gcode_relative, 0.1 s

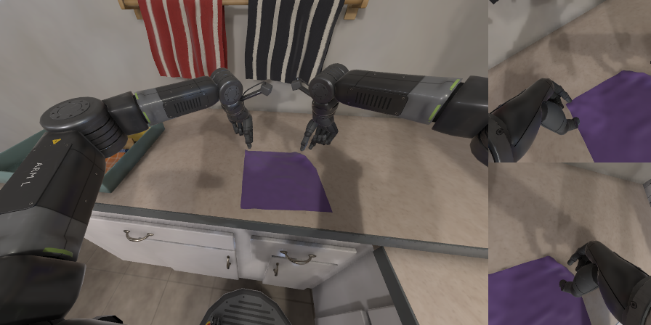R 570 -145 73, -23 25 -94, 64 -69 -34, 22, tips 15 21 125, 15 73 126, 6 43 74, -10 40 66, -22 39 59. L 570 58 73, -26 -24 -93, -96 1 27, 22, tips 15 -21 124, 15 -73 126, 6 -43 74, -10 -40 66, -22 -39 60. Base. Head 8 42. Camera 94 12 430, 71 10 -69, 14 -99 0

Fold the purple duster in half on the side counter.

T1 G91 G1 X-5.3 Y-3.0 Z1.8 A0.1 B-1.1 C3.0 S23.5
T2 G91 G1 X0.7 Y-0.2 Z0.3 A0.2 B-0.4 C-1.1 S23.3
